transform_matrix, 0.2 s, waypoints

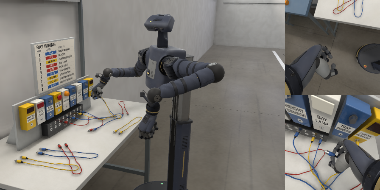R 408 -376 136, 5 35 -93, 63 -73 -25, 0, tips 18 38 105, 18 61 106, 7 45 62, -10 43 56, -22 42 51. L 310 491 210, -49 -21 -84, -84 -12 52, 11, tips 17 -29 107, 18 -65 107, 7 -44 74, -10 -41 66, -21 -39 59. Base. Camera 797 1677 803, -33 -90 -29, -94 34 2
right matrix: 0.773 0.632 0.047 0.408 0.579 -0.735 0.352 -0.376 0.257 -0.245 -0.935 0.136; gripper: 0.000; thumb: 0.018 0.038 0.105; index: 0.018 0.061 0.106; middle: 0.007 0.045 0.062; ring: -0.010 0.043 0.056; little: -0.022 0.042 0.051
left matrix: 0.212 -0.843 -0.495 0.310 -0.970 -0.120 -0.211 0.491 0.118 0.525 -0.843 0.210; gripper: 0.011; thumb: 0.017 -0.029 0.107; index: 0.018 -0.065 0.107; middle: 0.007 -0.044 0.074; ring: -0.010 -0.041 0.066; little: -0.021 -0.039 0.059
base: 0.000 0.000 0.000

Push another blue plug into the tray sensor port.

right matrix: 0.881 0.465 0.089 0.407 0.401 -0.832 0.383 -0.377 0.253 -0.302 -0.919 0.143; thumb: 0.019 0.054 0.095; index: 0.022 0.045 0.097; middle: 0.007 0.044 0.063; ring: -0.010 0.043 0.055; little: -0.021 0.042 0.051
left matrix: 0.212 -0.843 -0.495 0.309 -0.970 -0.120 -0.211 0.492 0.119 0.525 -0.843 0.209; gripper: 0.010; thumb: 0.017 -0.029 0.106; index: 0.017 -0.065 0.107
base: 0.000 0.000 -0.001
